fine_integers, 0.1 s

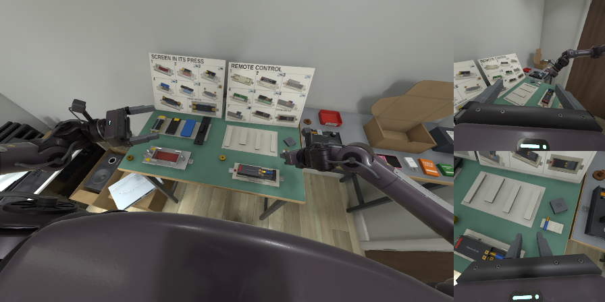R 509 -181 95, 52 24 -82, 41 -91 -1, 30. L 408 305 314, 49 -87 -7, -87 -49 -3, 110. Base. Camera 122 14 664, 53 10 -84, 18 -98 0
50904,-18085,9470,-28157,-6001,-8796,3000,40775,30472,31358,16339,-9879,15522,11000,0,0,0

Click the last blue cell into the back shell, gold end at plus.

51961,-19406,9410,-29331,-2883,-9153,3000,40780,30480,31344,16336,-9890,15530,11000,3,2,0
